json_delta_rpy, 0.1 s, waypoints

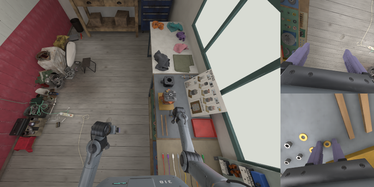R 390 -333 24, 0 0 -100, 30 96 0, 28. L 251 200 288, 0 0 -100, 0 100 0, 94. Base. Head -2 66. Camera 219 -2 1008, 40 -1 -92, -3 -100 0

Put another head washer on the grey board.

{"right": {"position": {"x": -0.3, "y": 0.1, "z": -1.0}, "rotation": {"roll": -0.1, "pitch": 0.1, "yaw": -0.2}, "grip": 0.33}, "left": {"position": {"x": 0.0, "y": 0.1, "z": -0.6}}, "base": {"forward": -0.2, "left": -0.3, "turn_left": 0.0}}
